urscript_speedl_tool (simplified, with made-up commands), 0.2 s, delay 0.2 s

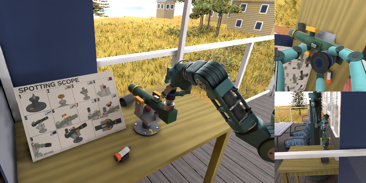R 142 316 631, -19 79 58, 23 61 -76, 51, tips 0 -42 152, 26 15 153, -26 15 153. Base. Camera 589, 2 46 89, 100 -4 0

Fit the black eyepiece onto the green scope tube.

speedl(in_tool([0.000, 0.000, 0.000, 0.00, 0.00, 0.00]), a=5)
rq_move(192)
set_thumb([0.000, 0.000, 0.000])
set_index([0.000, 0.000, 0.000])
set_middle([0.000, 0.000, 0.000])
set_base([0.000, 0.000, 0.00])
